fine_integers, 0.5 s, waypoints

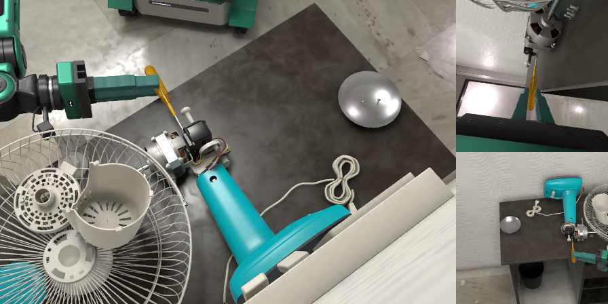R 980 147 31, -33 93 -16, 10 -14 -99, 17. Camera 1404 372 901, -34 -6 -94, -17 98 0
98018,14684,3141,-17050,-3422,2154,1712

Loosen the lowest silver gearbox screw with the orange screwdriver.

98348,15008,3158,-17058,-3405,2158,827
